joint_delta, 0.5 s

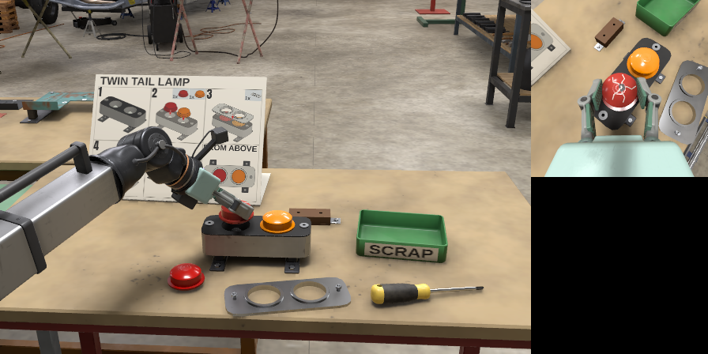R joints 24 98 142 142 -24 -54 -147, 833 -435 108, 48 -58 -66, -77 -64 0, 54. Torso joints 550. Camera -182 -587 604, 92 9 -39, 9 -100 -2

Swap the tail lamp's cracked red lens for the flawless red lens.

R561514537537537500447495
